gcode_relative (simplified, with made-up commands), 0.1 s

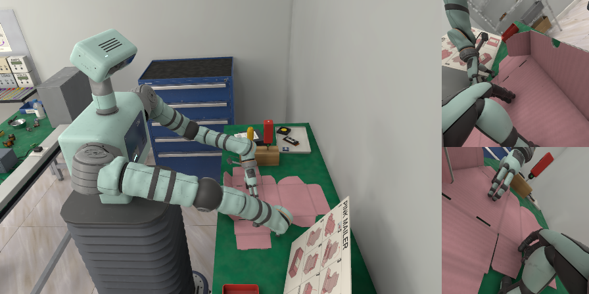R 561 -20 832, 4 11 -99, 28 95 12, 32, tips 13 9 91, 13 70 91, 5 36 63. L 454 154 843, 2 -2 -100, -28 96 -3, 81, tips 13 8 102, 18 -89 104, 3 -90 105. Base. Camera 444 -852 1745, -9 83 -55, 100 6 -6

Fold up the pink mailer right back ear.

T1 G91 G1 X-0.4 Y1.8 Z0.0 A0.0 B0.0 C0.0 S31.5
T2 G91 G1 X-0.3 Y-0.2 Z0.3 A0.0 B0.0 C0.0 S70.6
